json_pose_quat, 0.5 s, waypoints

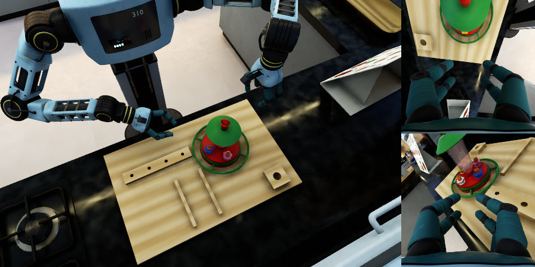R 377 10 99, 45 78 -44, 65 -62 -45, 25, tips 19 -21 131, 19 21 131, -19 22 131, -19 -21 131. L 470 284 263, 0 0 -100, -99 -12 0, 50, tips 18 33 131, 19 -33 131, -19 -33 131, -19 33 131. Base. Camera 805 -77 880, -41 20 -89, 42 91 1
{"right": {"position": [0.377, 0.010, 0.099], "rotation": [0.375, -0.818, -0.223, -0.375], "gripper": 0.025, "thumb": [0.019, -0.021, 0.131], "index": [0.019, 0.021, 0.131], "middle": [-0.019, 0.022, 0.131], "ring": [-0.019, -0.021, 0.131]}, "left": {"position": [0.470, 0.284, 0.263], "rotation": [0.002, 0.750, -0.661, 0.000], "gripper": 0.050, "thumb": [0.018, 0.033, 0.131], "index": [0.019, -0.033, 0.131], "middle": [-0.019, -0.033, 0.131], "ring": [-0.019, 0.033, 0.131]}, "base": [0.000, 0.000, 0.000]}

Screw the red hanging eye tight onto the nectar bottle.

{"done": true}
